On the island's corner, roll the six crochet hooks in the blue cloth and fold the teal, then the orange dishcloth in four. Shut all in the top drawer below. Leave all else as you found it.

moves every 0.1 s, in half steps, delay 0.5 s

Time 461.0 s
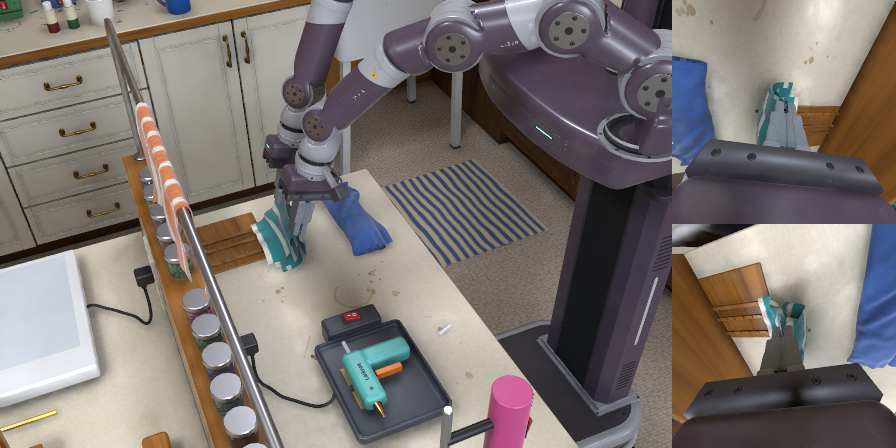C540 R462727536476596483590529534003e507611557 L469727516473596491411471463004e537628507

R530522509502498496500 L527522509502502496500
R527520509502498496500 L526520507502502496500
R527516509502500496500 L526518507502500496500
R525514508502500496500 L525514508502500496500
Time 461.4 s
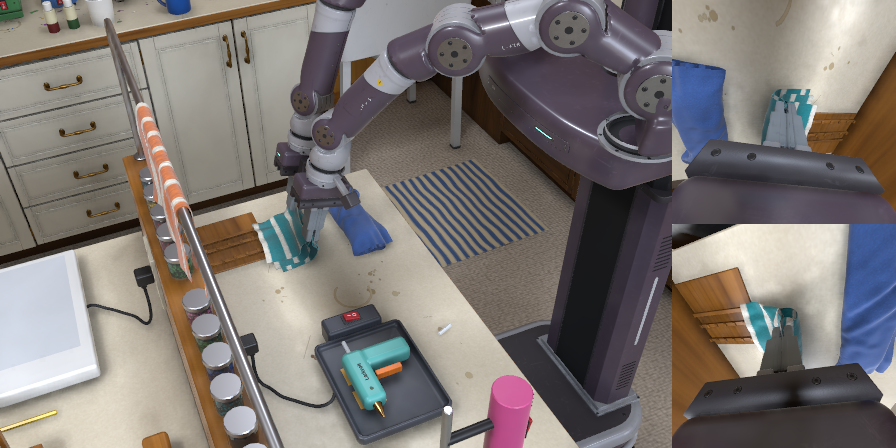C540 R467733539479597485591525534003e507614557 L475733518476597492411475463004e539630509

R523512507 L522512508503500497500
R521512507 L519510505
R518510506502500499500 L517508505502500499500
R517508505 L517508505
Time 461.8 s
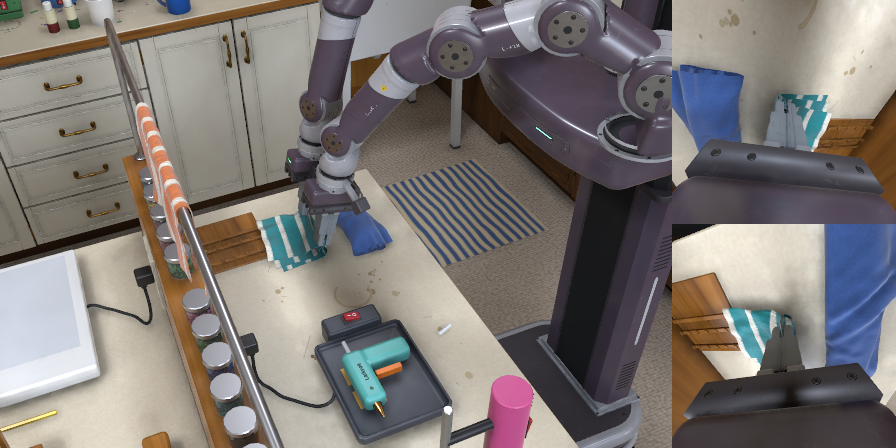C540 R473737541482597486591522535003e509617558 L480737520479598494410478463004e539632510

R515506503 L515506503500500497500
R512504503 L512504503
R510500502
R506500501500500497500 L506500501
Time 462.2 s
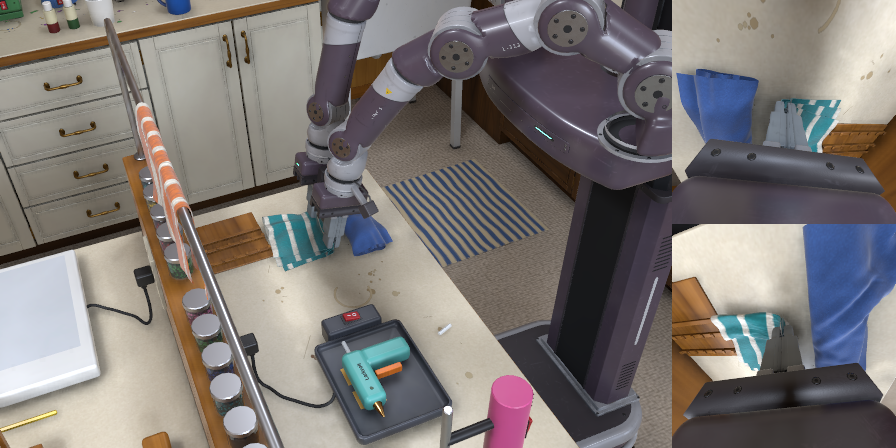C540 R477740542484598486591520535004e510619558 L484740522480598495409480463004e540632510

hold
R504500499500500500500 L502498499
R504498499
hold
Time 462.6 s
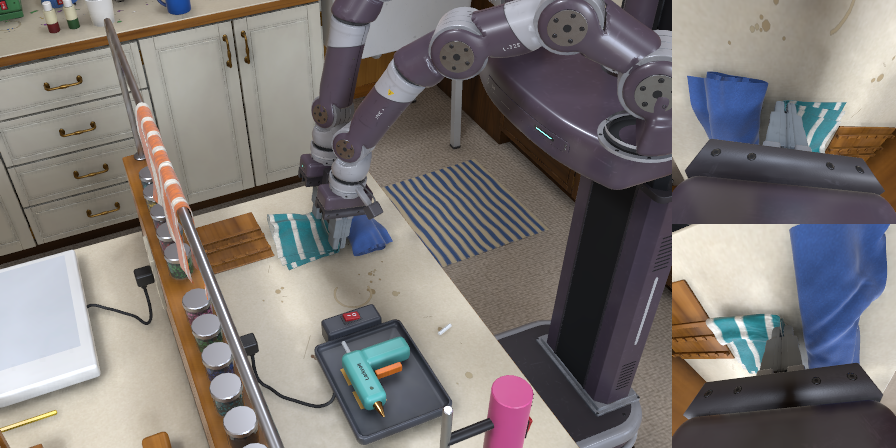C540 R479741543484598487591520535004e512620559 L486742522482598495409481463004e540633511

hold
hold
hold
R504498499
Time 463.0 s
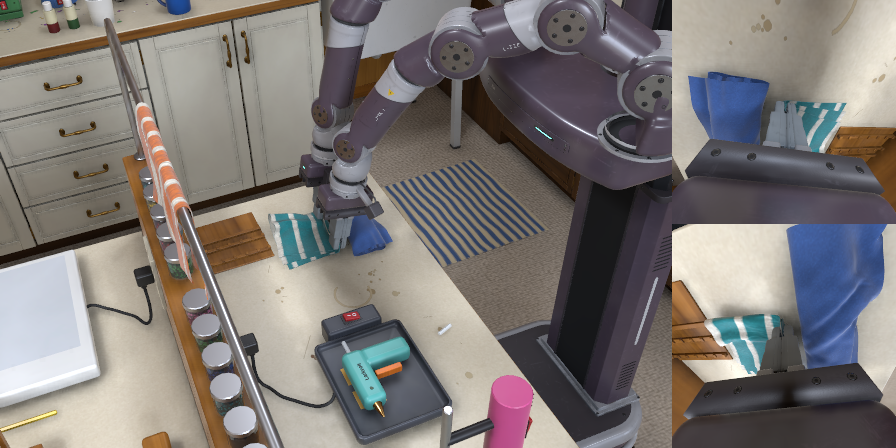C540 R479742543485598487592519535004e511620559 L486742522482598495409481463004e540633511

hold
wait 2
R502500499500500500504 L502500499500500500510
R500500500500500500508 L502500499500500500509
hold
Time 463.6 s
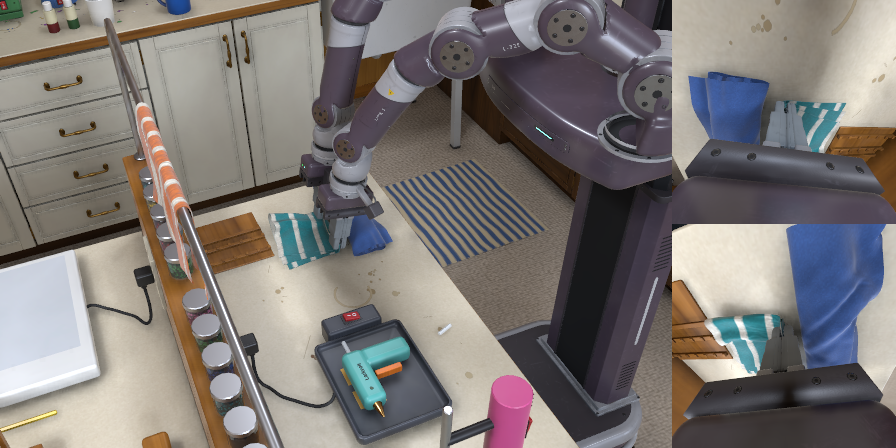C540 R479741543485598487592519535004e511620559 L486742522482598495409481463004e540633511

R500498500500500500506 L502498499501500502505
L502498499
R500496497 L500498500500498500503
R500492497 L500492500
R502488499502500499503 L502486499500500497500
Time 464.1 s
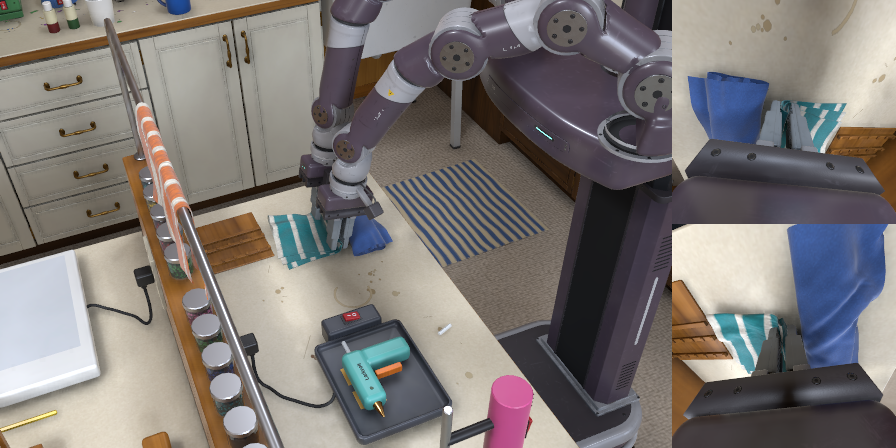C540 R479742543485598487592519535012e511620559 L486742522482598495409481463013e540633511

R503480500 L503478497
R503472500500500497500 L502472499502500499500
R502466499500500497500 L502468499503500497500
R504464499502498496504 L503464497502500496505
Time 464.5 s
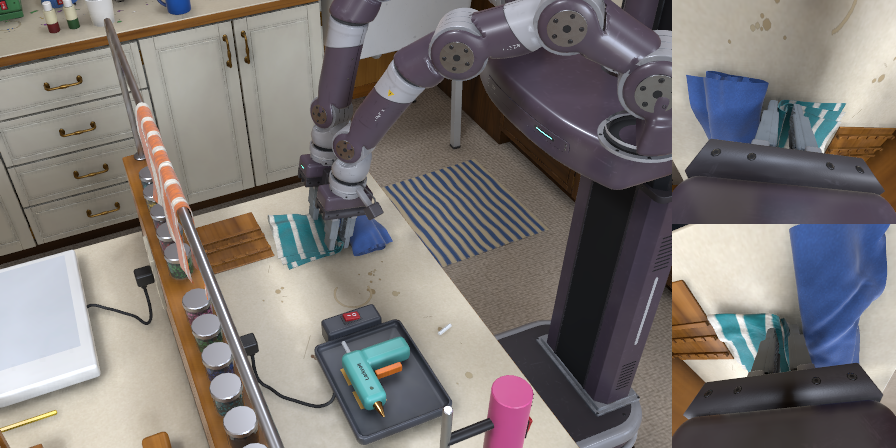C540 R478741543485598486592519535018e511620558 L486741523482598495409481462020e540633511

R506462501505498496500 L505462493
R508464504506500495500 L508462488499500498506
R512462506506500495500 L515460477
R518456509506500495505 L521454468499500498500
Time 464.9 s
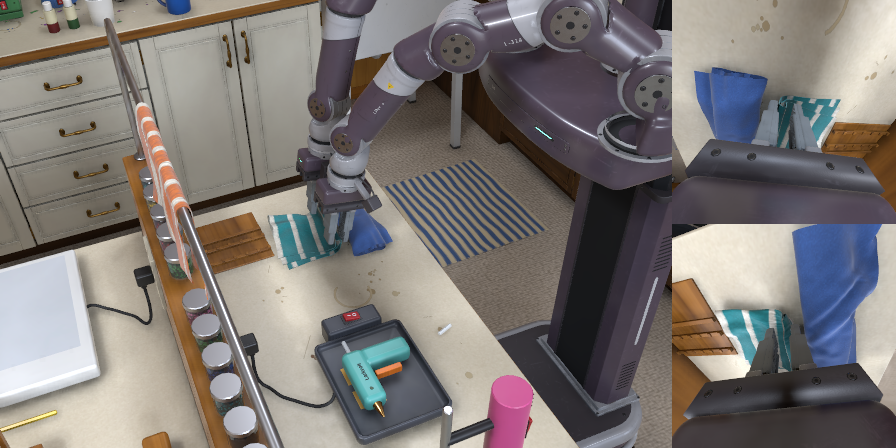C540 R478736543487598487592517535021e509614558 L486736522483599496409483462020e540628510

R520450512505500496500 L527450457
R523448515505500496500 L531448449499500498504
R527444517506500495500 L535444441
R531442519506500495504 L540440435497500497503
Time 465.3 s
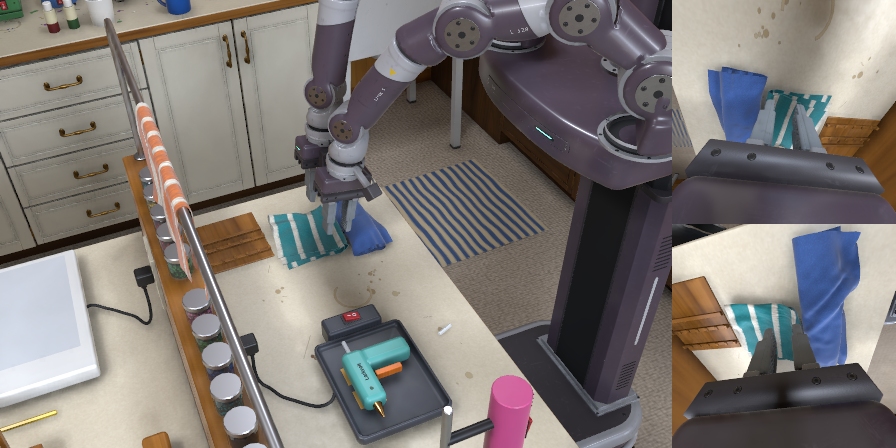C540 R479728544491599491592512537025e506605556 L487728520485599496409484462027e542620509

R531438519506500495500 L543438429
R529440520506500495500 L542442431
R520462512 L528462455
R507486502 L512486483
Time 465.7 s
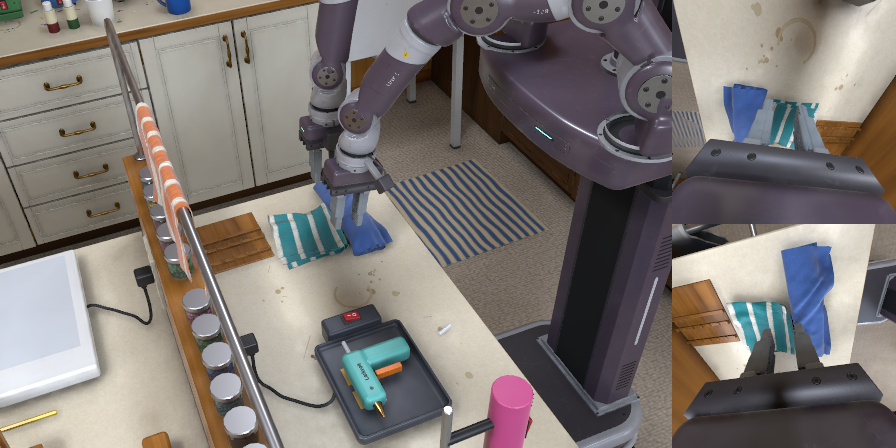C540 R484717547494600495593508537030e510594558 L493717509485599496409485462031e547608502

R500498500502500499500
L498500501499500498500
hold
R497502500
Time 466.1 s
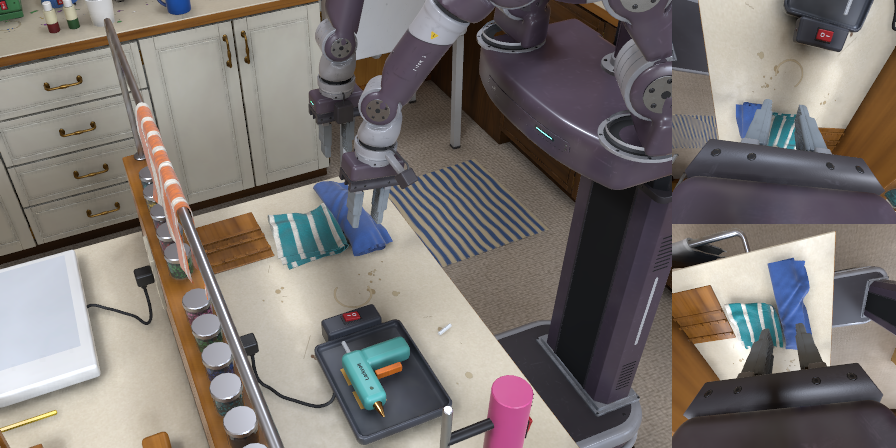C540 R490706551496600498593504537034e517585560 L501706496486599495408485463034e554596495

R466524502
R434548504
R418558507502500499500
R419558508502500499497
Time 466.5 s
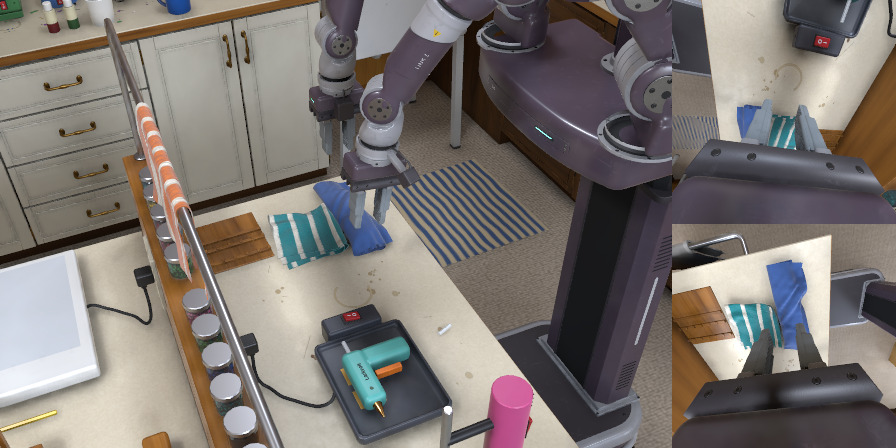C540 R489706551497600499593503537034e517585560 L501706496487599495408486463034e553596495

R431554507500500500500
R437550504
R446544503501500502500
R456544502
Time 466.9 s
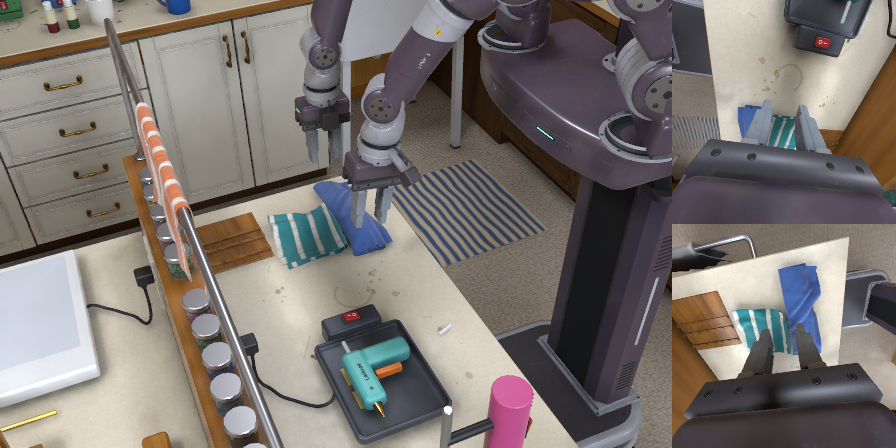C540 R480713552498600499593502537034e512591560 L501706496487599495408485463034e553596495

R467540501500500500500
R476536499
R486532498
R493532498
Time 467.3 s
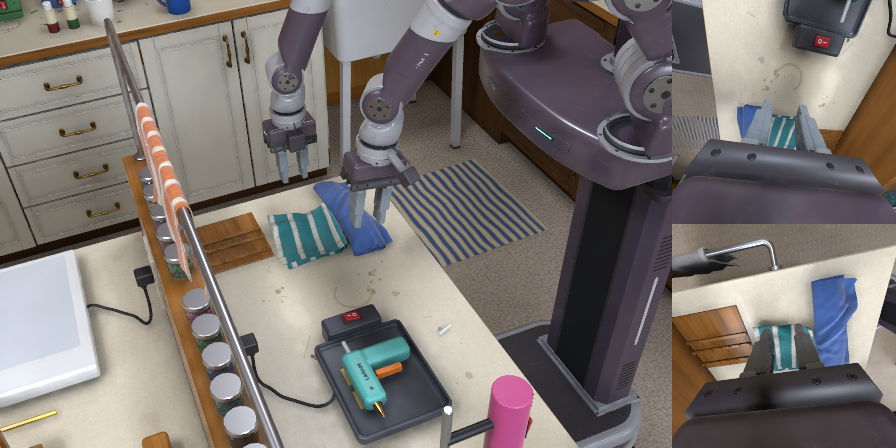C540 R463726553500600500593500538031e501610562 L501706496487599495408485463034e554596495

R497530497
R497528497
R499526496
R499522496
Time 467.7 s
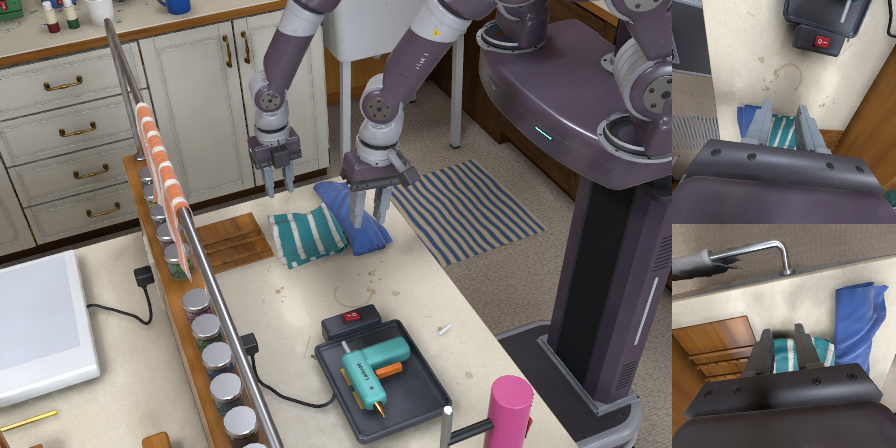C540 R458734553500600500593500538031e498621562 L501706496487599495408486463034e554596495

R500514497
R500508497
R503502497
R505500496
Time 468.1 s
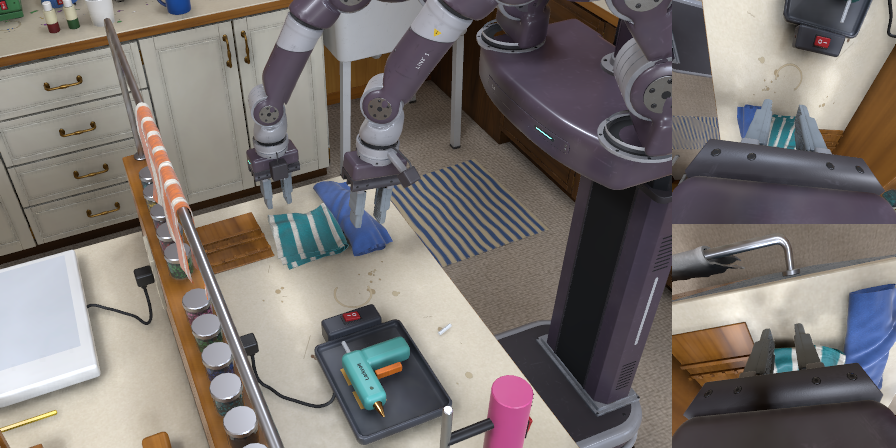C540 R457741552500600500593500538031e497628561 L501706496487599495408486463034e553596495

R503498495
R505498493
R505496491
R505496491
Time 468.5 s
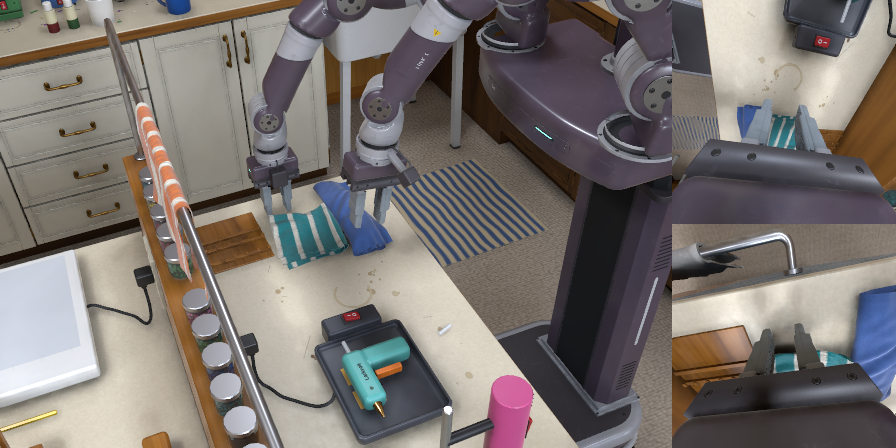C540 R456744552500600500593500538031e496630561 L501706496487599495408486463034e553596495

R507498489
R508498488
R507498487
R506498485
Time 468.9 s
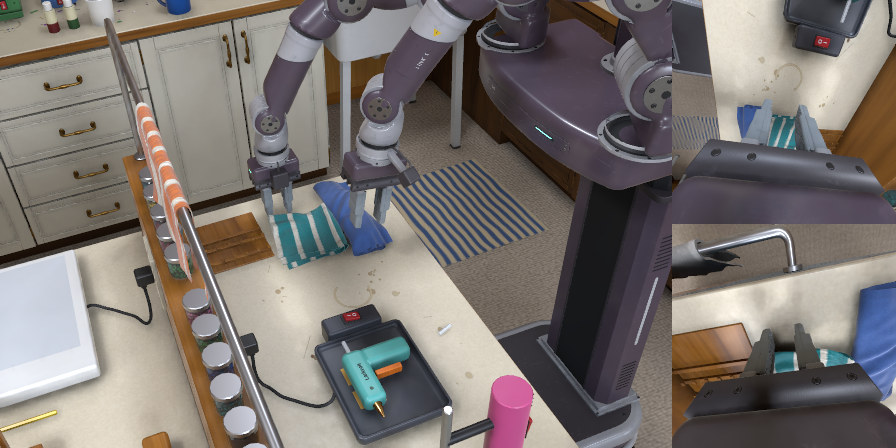C540 R457744550500600500593500538031e497630560 L501706496487599495408486463034e553596495

R506498485
R507498487500500500497
R507498492500500500496
R505498496
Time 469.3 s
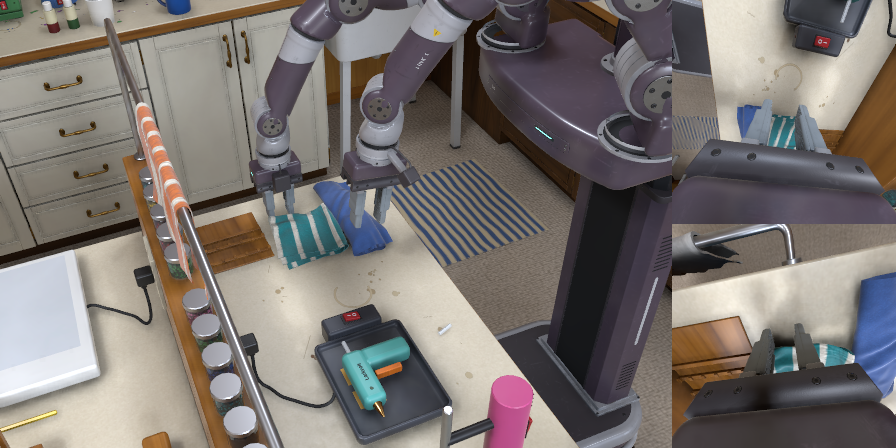C540 R458744548500600500593500538031e497630558 L501706496487599495408486463034e553596495

R502496499500500500503
hold
R503498500
hold
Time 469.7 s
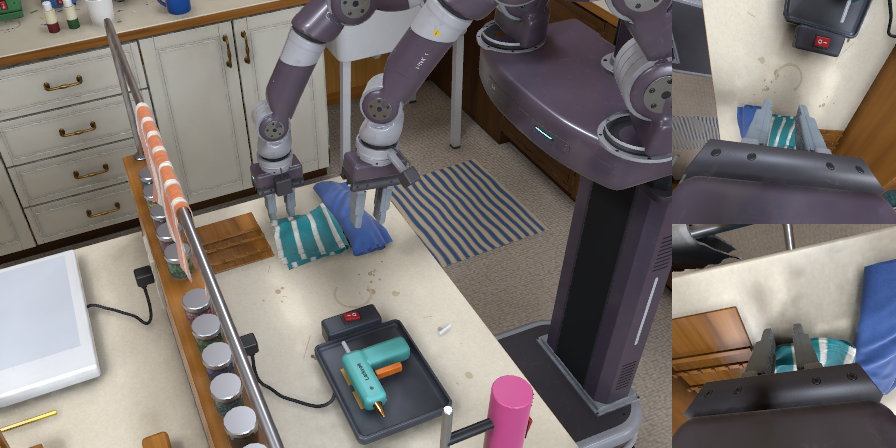C540 R459744545500600500593500538027e497630557 L501706496487599495408486463034e553596495

hold
hold
R502492499 L486514508506500498496
R502488499 L471528518510500497492
R502488499 L463534522510500497500
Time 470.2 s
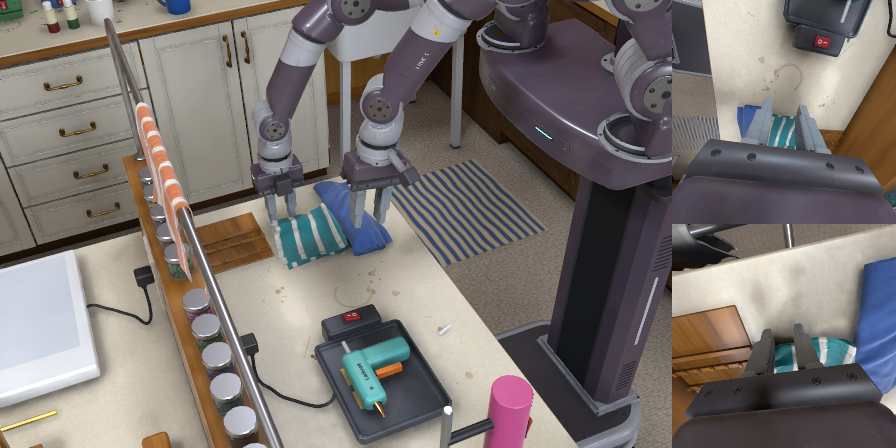C540 R459744545500600500593500538030e498630557 L501706496487599495408486463034e553596495

R502490499 L463534524512500498488
R502490499 L462532526512502498500
R503492497 L460532527512502498500
R505494496 L457532529513500500500
R505498496 L454532529511500501500
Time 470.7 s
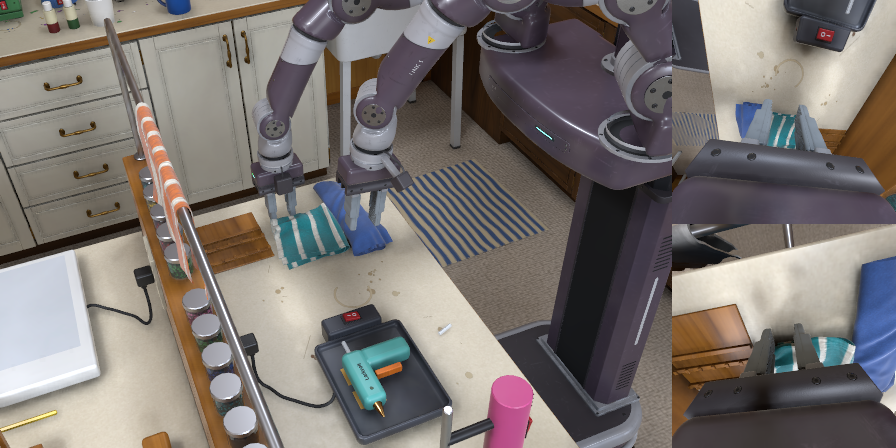C540 R459742545500600500593500538030e498628557 L497710499489599499408489462034e548602495

R505498493 L450532530511500501500
R505498491 L448532534511500501500
R507498489 L448532534511500501500
R508498491 L452532533511502501500
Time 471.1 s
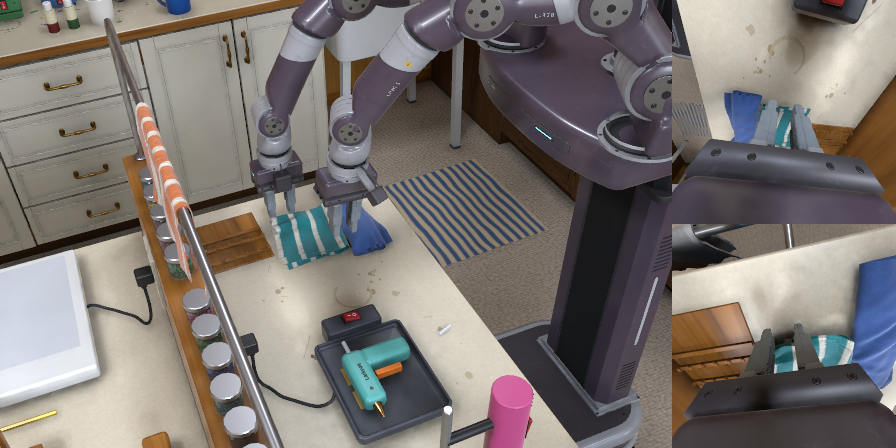C540 R459741545500600500593500538030e498627556 L488717505491599507408494462022e541613496

R505498493 L461528531511502501500
R503498495 L470526527510500502500
L478524523
R503500497 L485522520
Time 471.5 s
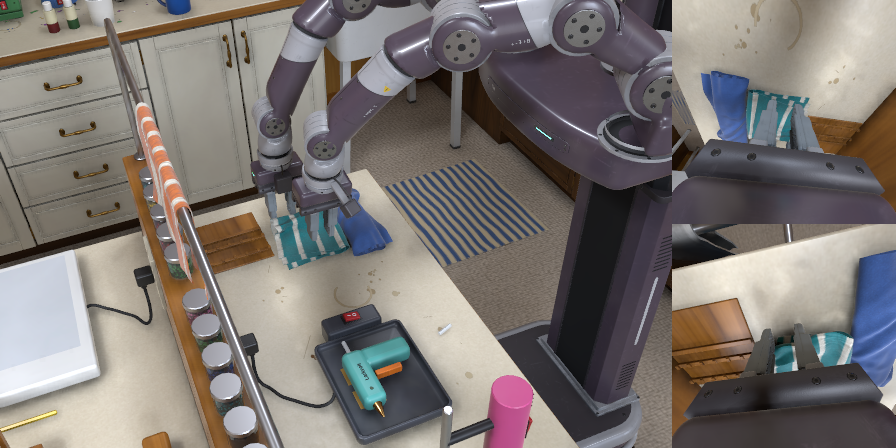C540 R459741543500600500593500538030e498627555 L477725512492599515408498462022e535627497

R504504499 L488522517
R503506500 L491522515501500502500
R502508499 L494520512
R502508499 L496516508
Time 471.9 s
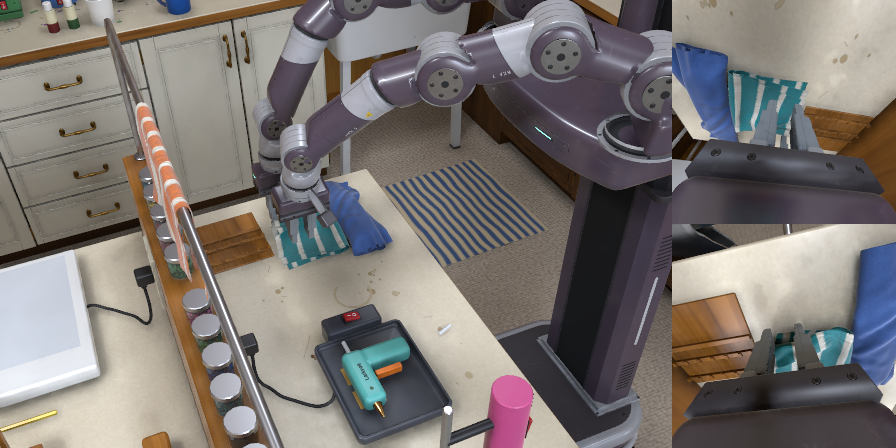C540 R460741542500600500593500538030e499627554 L468731518492597522407501463022e532640498

L501508504
hold
hold
hold
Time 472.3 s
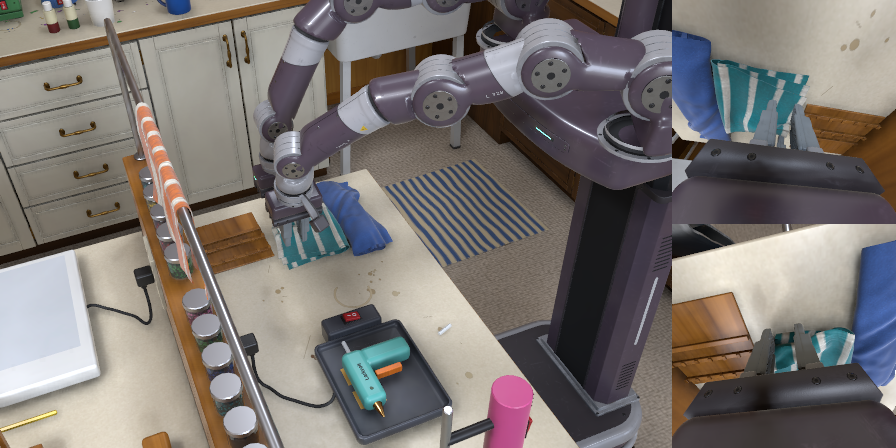C540 R460742542500600500593500538030e498628554 L466736522492597522407501463022e531649500

hold
hold
hold
L504496499
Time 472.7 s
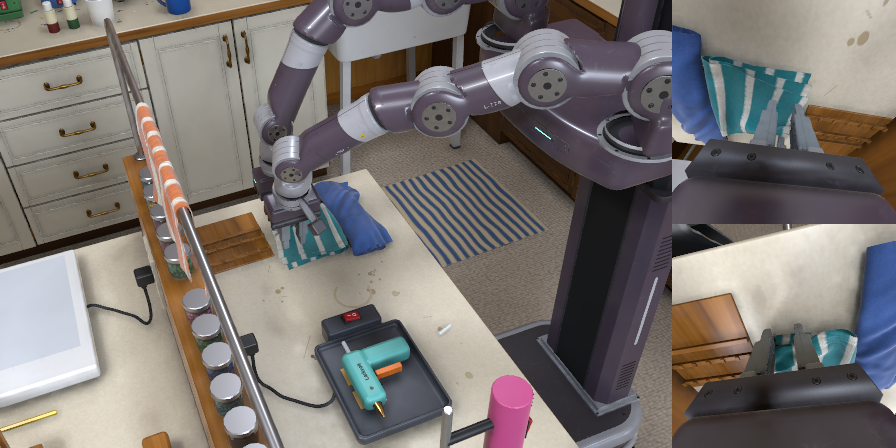C540 R460744542500600500593500538030e498629554 L465738523491597522407500463022e532651500

hold
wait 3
R502500499
R503502500
R504504499
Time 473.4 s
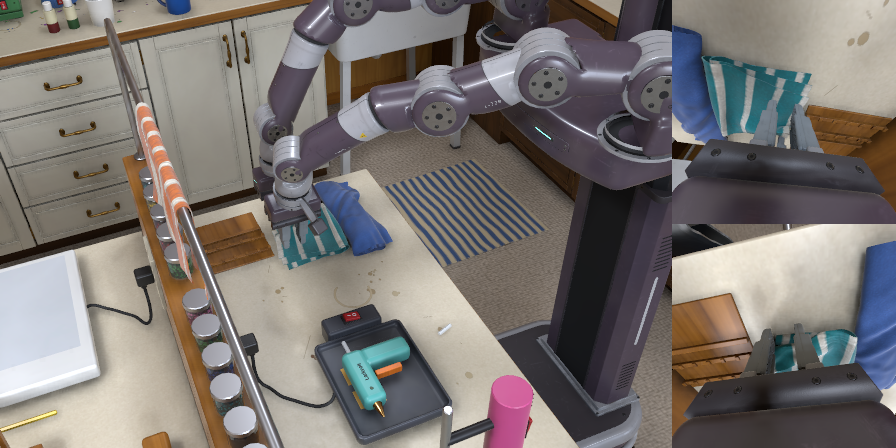C540 R460744542500600500593500538030e498629554 L465738523491597522407500463022e532651500

R504504499
R502502499
R502502499
R502502499
R503502500 L503498497
L503498497
